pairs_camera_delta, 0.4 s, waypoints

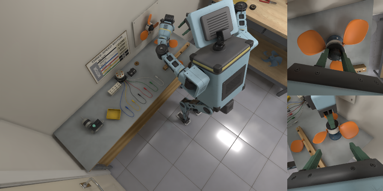R 351 -605 1621, -66 49 57, -32 -87 39, 87. L 217 -551 1634, 3 39 92, 91 -38 13, 40. Base. Camera 1406, -3 -39 -92

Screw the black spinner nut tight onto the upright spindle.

R: position x=+0 y=+0 z=+0 | L: position x=+0 y=+0 z=+0 rotation rx=+1.4 ry=+17.1 rz=+40.6 grip=-16 | base forward=+0 left=+0 turn_left=+0.0
